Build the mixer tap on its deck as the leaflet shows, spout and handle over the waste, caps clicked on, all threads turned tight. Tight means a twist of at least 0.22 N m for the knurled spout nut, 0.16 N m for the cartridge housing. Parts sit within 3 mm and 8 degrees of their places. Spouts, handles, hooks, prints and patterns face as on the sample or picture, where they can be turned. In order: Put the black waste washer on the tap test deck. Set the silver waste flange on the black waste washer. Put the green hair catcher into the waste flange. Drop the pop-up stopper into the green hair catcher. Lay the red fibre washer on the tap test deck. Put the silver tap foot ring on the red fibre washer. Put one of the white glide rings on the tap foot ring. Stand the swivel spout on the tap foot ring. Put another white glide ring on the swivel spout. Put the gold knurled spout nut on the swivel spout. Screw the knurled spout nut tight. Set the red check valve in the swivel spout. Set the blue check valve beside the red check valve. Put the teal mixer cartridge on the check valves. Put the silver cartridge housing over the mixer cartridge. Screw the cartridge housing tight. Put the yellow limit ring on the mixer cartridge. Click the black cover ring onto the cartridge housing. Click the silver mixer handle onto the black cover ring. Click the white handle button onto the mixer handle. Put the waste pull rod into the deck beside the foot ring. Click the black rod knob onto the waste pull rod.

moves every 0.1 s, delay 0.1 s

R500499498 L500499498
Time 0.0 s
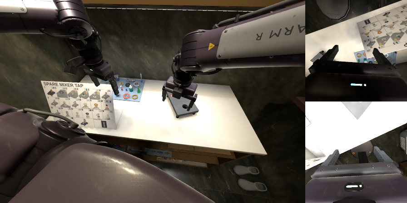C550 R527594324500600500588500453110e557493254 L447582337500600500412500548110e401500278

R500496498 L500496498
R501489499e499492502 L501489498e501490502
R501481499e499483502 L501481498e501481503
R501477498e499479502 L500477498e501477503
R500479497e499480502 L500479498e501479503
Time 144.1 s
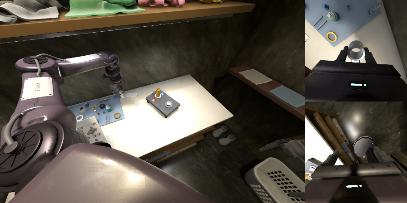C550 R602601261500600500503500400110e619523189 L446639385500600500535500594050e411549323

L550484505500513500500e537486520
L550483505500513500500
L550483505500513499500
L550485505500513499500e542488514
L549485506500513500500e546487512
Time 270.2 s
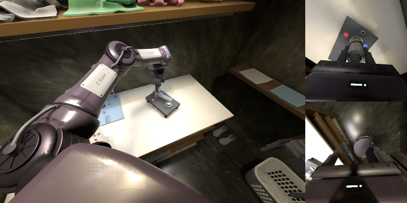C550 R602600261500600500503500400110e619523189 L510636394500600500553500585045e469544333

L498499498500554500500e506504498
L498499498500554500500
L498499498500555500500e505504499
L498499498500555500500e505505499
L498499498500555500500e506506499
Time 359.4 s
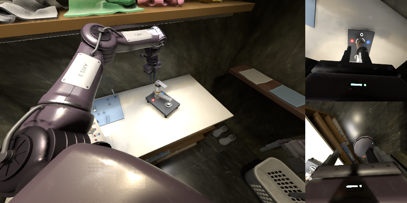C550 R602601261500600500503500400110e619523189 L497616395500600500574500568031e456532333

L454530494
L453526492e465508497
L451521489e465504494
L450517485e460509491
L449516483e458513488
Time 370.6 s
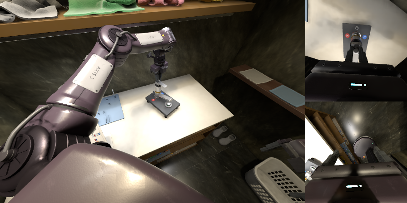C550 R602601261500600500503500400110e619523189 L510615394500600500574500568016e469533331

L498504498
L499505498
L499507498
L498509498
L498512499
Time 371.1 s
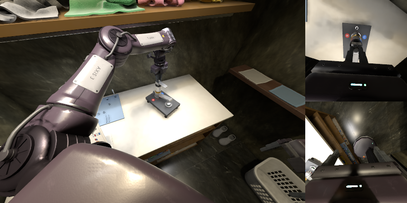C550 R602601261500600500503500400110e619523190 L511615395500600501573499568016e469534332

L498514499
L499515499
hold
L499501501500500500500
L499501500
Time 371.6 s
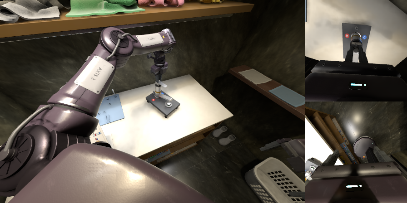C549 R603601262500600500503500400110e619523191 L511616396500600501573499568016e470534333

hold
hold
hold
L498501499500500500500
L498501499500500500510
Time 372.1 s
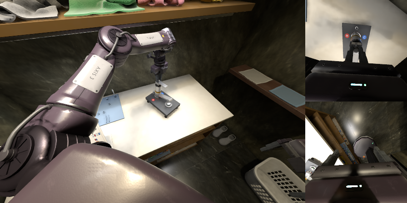C550 R602600261500600500503500400110e619523190 L511615395500600500573500568016e469534332

L498501498
L498501498500500500500
hold
hold
hold
L498498498
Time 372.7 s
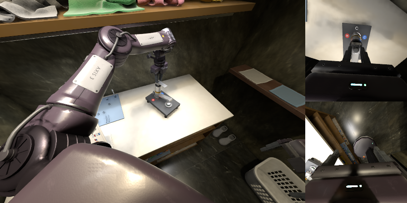C550 R602600261500600500503500400110e619523189 L510616394500600500573500568026e469534332

L497497500
L489498508
L480500516
L475505518500496500500
L473511515500492500493
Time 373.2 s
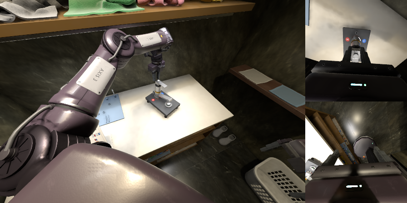C550 R602600261500600500503500400110e619523189 L504616401500600500572500570026e471537332

L469518511500488500500
L465523508500484500500
L463525507500482500500
L465524506500482500500
L470519504501482500500
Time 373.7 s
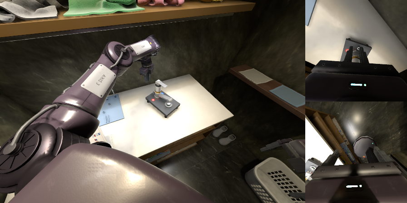C550 R602600261500600500503500400110e619523189 L488627406500600499551501586019e467544334

L476514501501482500500
L480508498500482500500
L485504496500482500500
L488502495500482500500
L487502494500482500500
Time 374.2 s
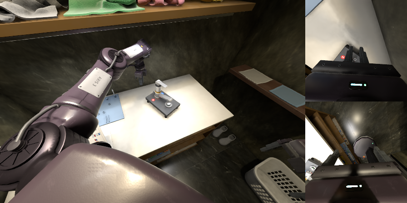C550 R602600261500600500503500400110e619523189 L477633408500600500516500599019e460550335

L487502495500482500500
L486502495500482500500
L487502495500482500500e490500500
L487502495500482500500e489498501
L487502495500482500500
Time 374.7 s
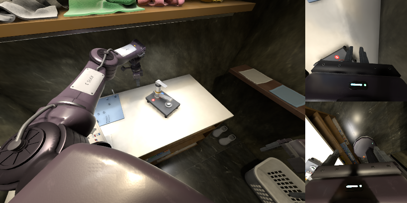C550 R602601261500600500503500400110e619523189 L470635407500600500481500598019e452550335

L487502495500482500500
L488502496500482500500
L488503496500482500500
L487502496500482500500
L487502495500482500500
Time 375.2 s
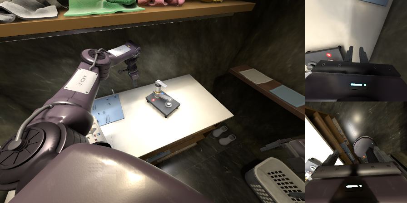C550 R602600261500600500503500400110e619523189 L463636406500600500449500586019e446551335

L487502495500482500500e493500499
L488502496500482500500e496499499
L488502497500482500500
L488502496500482500500
L487502496500482500500
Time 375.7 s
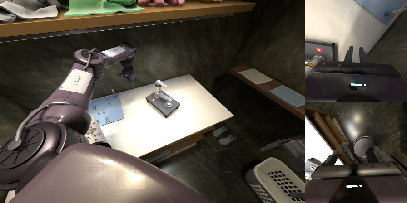C550 R602601261500600500503500400110e619523189 L457638405500600500425500566019e441551335

L487502496500482500500
L488502496500482500500
L488502496500482500500
L488502496500482500500e497499498
L487502496500482501500
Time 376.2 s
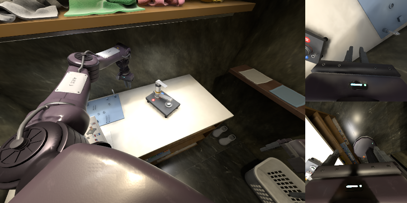C550 R602601261500600500503500400110e619523189 L451640404500600500407500536019e436552334

L489501496500482500500
L488502496500482500500
L487502496500482500500
L487502496500482500500
L483502495500482500500
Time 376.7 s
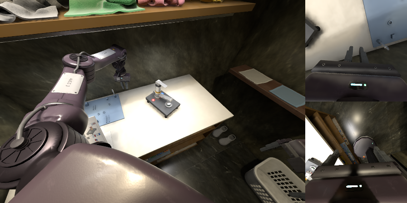C550 R602601261500600500503500400110e619523189 L443641403500600499400500499019e431553332

L478501495501482500500
L470500493501482500500
L463500491500483500500
L462499493500486500500
L466499498500490500500
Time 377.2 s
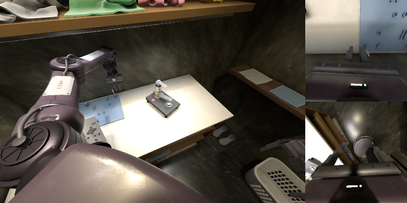C550 R602601261500600500503500400110e619523189 L426642400500600500406500467019e422554329

L475499503500495500500e513501506
L482499506500498500500e524503509
L489498506e524505509
L493499502
L497498500
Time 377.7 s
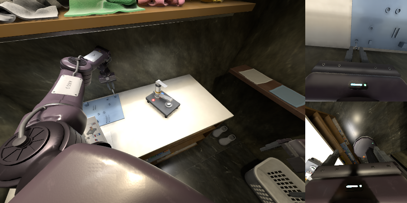C550 R602601261500600500503500400110e619523189 L417642403501600500407500462019e430556332

L499498498
hold
hold
hold
hold
L502498496
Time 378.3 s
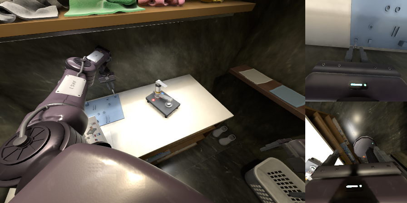C550 R602601261500600500503500400110e619523189 L416642404500600500407500462019e431556332

L503498496
hold
L501498497
hold
hold
L500504497
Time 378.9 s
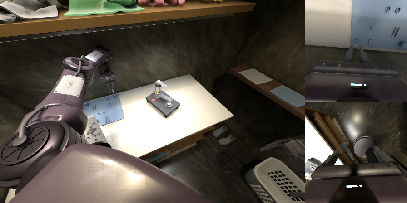C550 R602601261500600500503500400110e619523189 L417642404500600500407500462019e430556332

L499509496
L500509496
L500506497
L501503498
L501502497
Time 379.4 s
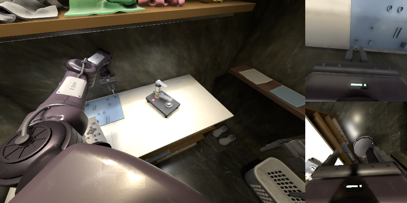C550 R602601261500600500503500400110e619523189 L417646403501600500407500462019e431558332

hold
hold
hold
L501498497500500501481
hold
L501499497
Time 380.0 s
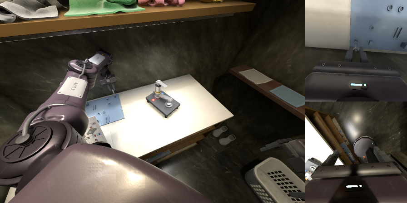C550 R602601261500600500503500400110e619523189 L417646403500600500407499462019e432559332

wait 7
L500498497
hold
L500498497
hold
hold
L500488497
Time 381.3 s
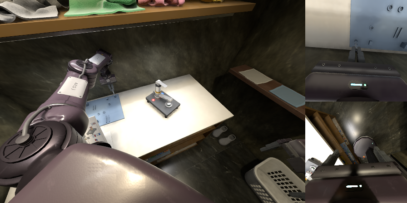C550 R602601261500600500503500400110e619523189 L417646403500600499407500462005e432559332

L501478497
L502477496
L506482495500502499500
L519490493500506499500
L530496493500511500500
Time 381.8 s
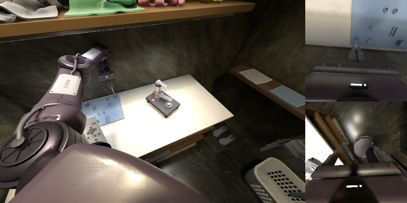C550 R602601261500600500503500400110e619523189 L418638403500600500407500464005e428553331

L530499494500515500500
L526499496500517500500
L520499499500518500500
L516498501500519500500
L514498501500518500500
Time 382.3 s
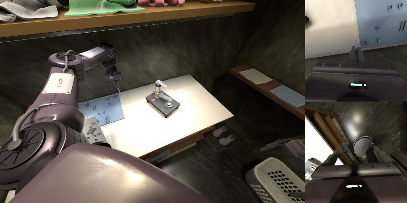C550 R602601261500600500503500400110e619523189 L432638402500600499400500494005e426551331

L514498501501518500500e510496503
L514499501501519500500e510496504
L513499500500518500500e514498504
L514498501500518499500
L514498501500518500500
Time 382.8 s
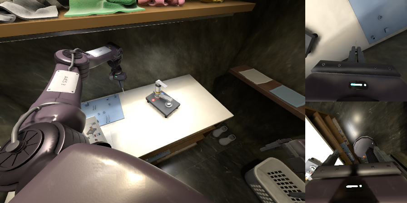C550 R602600261500600500503500400110e619523189 L440637404500600500404500529005e431548332

L513499500500518500500
L514498501500519500500
L513498501500519500500
L513498501501518500500
L514499500501518500500
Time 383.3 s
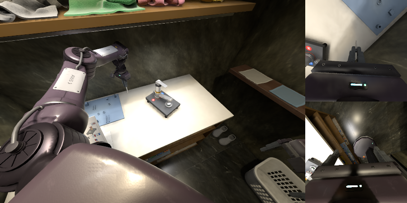C550 R602600261500600500503500400110e619523189 L447637405500600500420500561005e436548333

L513499500500518500500
L513498501500518500500
L514498501500518500500
L514498501500518500500
L513499500500519500500
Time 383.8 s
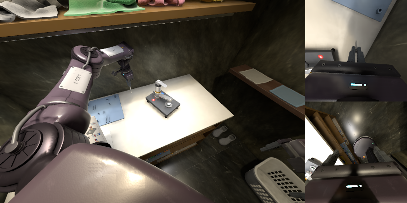C550 R602600261500600500503500400110e619523189 L455637407500600500446500584005e443548335

L513499500500519500500
L513498500500518500500
L514497500501518500500
L515496499501518500500
L515494498500518500500
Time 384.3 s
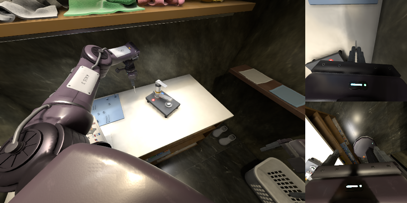C550 R602600261500600500503500400110e619523189 L462636408500600500479500598005e449547335

L517493497500518500500
L517492496500518500500
L517491496500519500500
L517491496500519500500e515501501
L518491495500518500500
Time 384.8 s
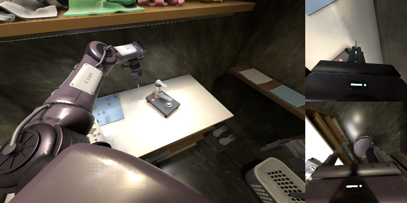C550 R602600261500600500503500400110e619523189 L471633408500600500510500599005e453544335

L517492495500518500500
L517491496500518499500
L517491496500518499500
L517491496500518500500
L519492496500518500500e521503498
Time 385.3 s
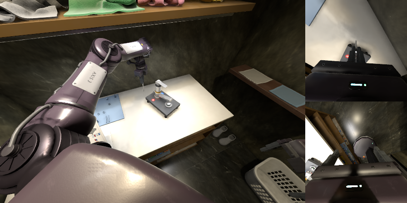C550 R602601261500600500503500400110e619523189 L482628407500600500547500588005e460541334

L522493495500517500500e522505498
L525495494500514500500
L527496494500511500500
L525498494500509500500
L521498494501506500500
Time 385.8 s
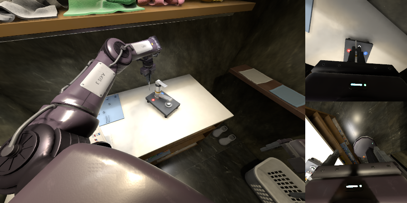C550 R602600261500600500503500400110e619523189 L495625405500600500569500572005e471542333

L514498495501504500500
L507498497500503499500
L502499497
L499500497
hold
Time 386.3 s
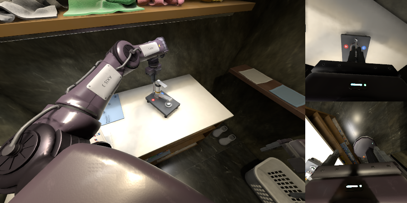C550 R602600261500600500503500400110e619523189 L502625404500600500574500567005e474543332

hold
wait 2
L497500497
L496500498
hold
hold
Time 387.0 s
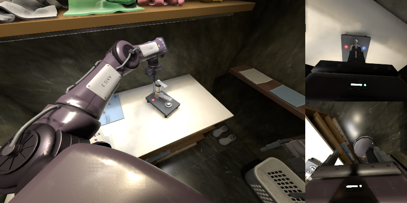C550 R602600261500600500503500400110e619523189 L501625404500600500574500568005e473543332

L498500497
L499501496
L499503496
L499504496
L499505497
L498505497
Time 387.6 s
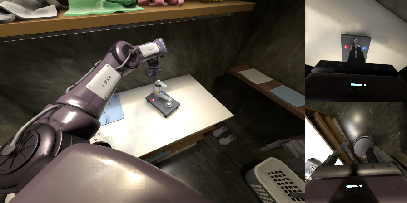C550 R602600261500600500503500400110e619523189 L501626404500600500574500568005e473543332

L498505497
L498505498
L498504498
L498504497
L499504497
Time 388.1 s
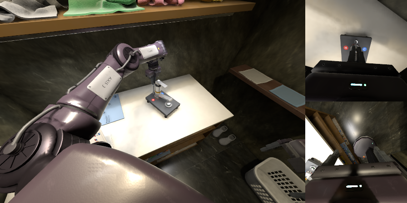C550 R602600261500600500503500400110e619523189 L501629404501600500574500568005e473545332

L498505497
L498505497
L498504498
L498504498
L498504497
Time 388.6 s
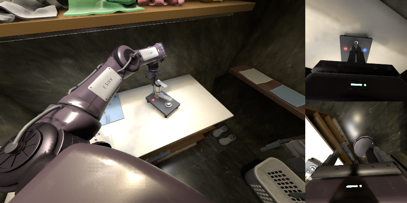C550 R602600261500600500503500400110e619523189 L501632404500600500574500568005e473547332

L498505497
L498505498
L498505497
L499499498
L498499498
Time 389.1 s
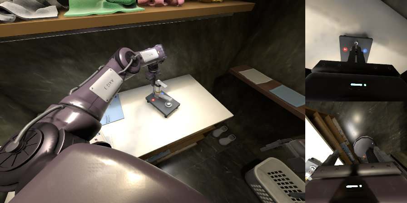C550 R602600261500600500503500400110e619523190 L501634405500600500574499568005e474548333

hold
hold
hold
hold
L498499497500500500511
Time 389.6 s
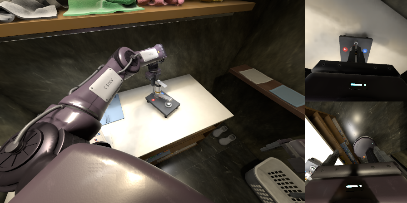C550 R602600261500600500503500400110e619523189 L501634404500600500574500568005e473548332

hold
hold
hold
hold
hold
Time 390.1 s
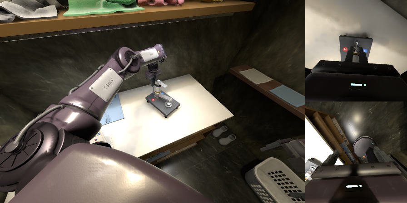C550 R602600261500600500503500400110e619523189 L501634404500600500574500568016e474548332

hold
hold
hold
L498490497
L497482497500500500512
L490486498
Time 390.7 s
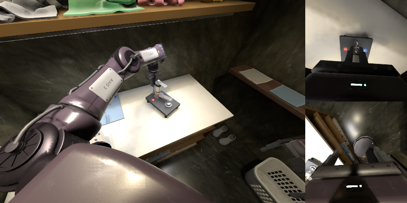C550 R602600261500600500503500400110e619523189 L501631404500600500574500568016e473545332

L480497498
L465506499e476503506
L454511499500499500500
L448517495500495500500
L450520490500492500500
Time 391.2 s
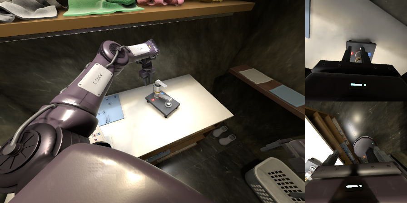C550 R602600261500600500503500400110e618523189 L485632404500600500573500569028e455544335

L451523486500490500500
L453524484500488500500
L454523484500487500500
L454522484500487500500
L453519481500487500500
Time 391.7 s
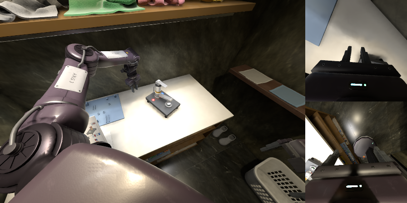C550 R602600261500600500503500400110e619523189 L459645397500600500556500583028e431547332

L452516479500487500500
L452512478500487500500
L452509476500487500500e463510480
L452505474500487500500e462509476
L452502473500488500500
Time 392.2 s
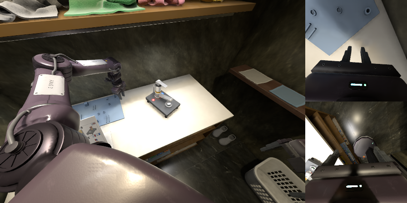C550 R602600261500600500503500400110e619523189 L436653387500600500536500593028e413551324

L453501473500488500500
L453501473500488501500
L453501473500488500500
L454501473500488500500
L453501473500488500500
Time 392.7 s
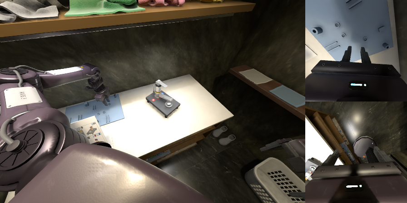C550 R603600261500600500503500400110e619523190 L407655372500600500511500599028e392553304

L453501473500488500500
L453501473500487500500
L453501473500488500500e488504475
L453500473500488500500e489505476
L453500473500488501500e491504479
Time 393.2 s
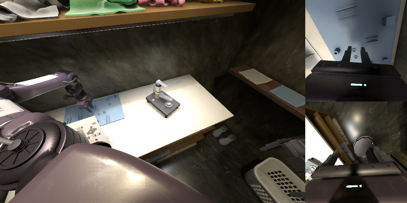C550 R603600261500600500503500400110e619523190 L381656358500600500488500599028e384555289

L453501472500488501500e493501482
L454502473500488500500e495500487
L456502475500490500500e497501491
L460503479500493500500e499502497
L465504483500496500500
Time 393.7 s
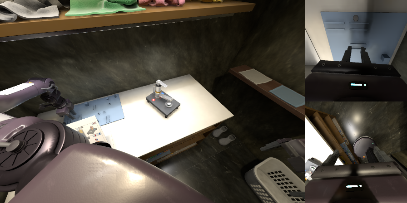C550 R603600261500600500503500400110e620522190 L358657345500600500469500595028e382555282

L470505485500498501500
L476505488500499501500
L481503491
L487502494
L492501495
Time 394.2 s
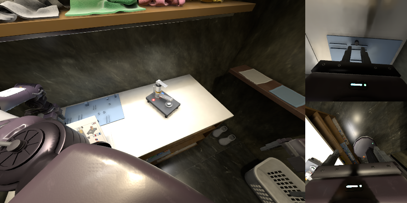C550 R603600261500600500503500400110e620522190 L342660338500600500464500593028e383555285

hold
hold
L500499499
hold
hold
